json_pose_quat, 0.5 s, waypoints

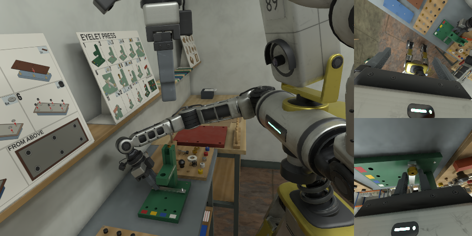R 467 -227 867, -50 5 -87, -10 -99 0, 28. L 376 147 1347, 0 0 -100, 0 -100 0, 110. Base. Camera 369 530 1429, -1 -94 -35, -100 4 -8
{"right": {"position": [0.467, -0.227, 0.867], "rotation": [0.013, -0.965, 0.049, 0.258], "gripper": 0.028}, "left": {"position": [0.376, 0.147, 1.347], "rotation": [0.000, 1.000, 0.000, 0.001], "gripper": 0.110}, "base": [0.000, 0.000, 0.000]}

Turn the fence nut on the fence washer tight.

{"right": {"position": [0.491, -0.227, 0.867], "rotation": [0.014, -0.964, 0.051, 0.260]}}
